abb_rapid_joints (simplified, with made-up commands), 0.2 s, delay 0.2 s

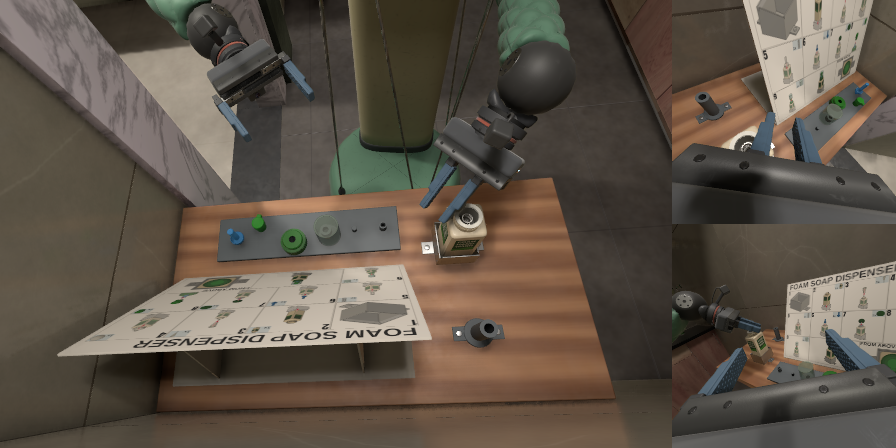R joints -32 57 -28 135 70 15 135, 391 -184 229, 74 66 -7, 67 -75 -1, 110. L joints -22 1 -9 131 24 -64 148, 512 74 168, 62 -49 -61, -62 -79 0, 26. Torso joints 931. Camera 752 8 690, -36 -15 -92, -12 99 -12
T_ROB_R: MoveAbsJ [-32.2,57.1,-27.5,134.6,70.0,14.8,135.4], v10, fine, tool0;
T_ROB_R: g_MoveTo 110.0;
T_ROB_L: MoveAbsJ [-21.9,0.9,-8.9,131.2,24.1,-63.7,147.8], v10, fine, tool0;
T_ROB_L: g_MoveTo 25.7;
Set_torso [930.6];

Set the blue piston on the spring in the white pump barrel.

T_ROB_R: MoveAbsJ [-32.3,56.9,-27.4,134.7,70.1,14.6,135.2], v10, fine, tool0;
T_ROB_L: MoveAbsJ [-15.8,1.3,-18.2,126.0,27.5,-66.8,142.7], v300, fine, tool0;
T_ROB_L: g_MoveTo 37.7;
